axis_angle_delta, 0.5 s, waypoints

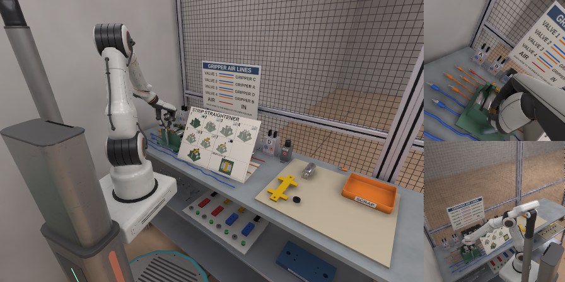R 568 221 125, -1 0 -100, 96 -29 -1, 2, tips 22 50 176, 22 84 177, 10 62 92, -14 58 82, -31 58 74. Base. Camera -408 -561 640, 80 39 -45, 43 -90 -2

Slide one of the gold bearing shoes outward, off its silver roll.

position: 1.2 2.2 1.4; rotation: -0.96 0.26 0.00 9.2; gripper: 0.0; thumb: 0.1 1.6 -0.5; index: 0.2 -1.5 -0.5; middle: 0.0 0.1 -0.3; ring: -0.1 0.3 -0.3; little: 0.0 0.0 -0.1
base: 0.0 0.0 0.0
